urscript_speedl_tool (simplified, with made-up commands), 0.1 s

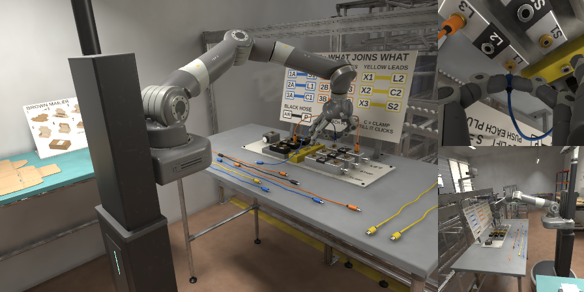R 444 429 1247, 3 97 25, -99 0 13, 5, tips 0 -18 158, 30 95 177, 0 11 161, -30 95 176. Base. Camera 521, -3 32 95, 100 8 0

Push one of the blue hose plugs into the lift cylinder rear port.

speedl(in_tool([0.007, 0.007, 0.020, -0.10, 0.18, 0.02]), a=5)
rq_move(255)
set_thumb([0.000, 0.000, 0.000])
set_index([0.000, 0.000, 0.000])
set_middle([0.000, 0.000, 0.000])
set_ring([0.000, 0.000, 0.000])
set_base([0.000, 0.000, 0.00])
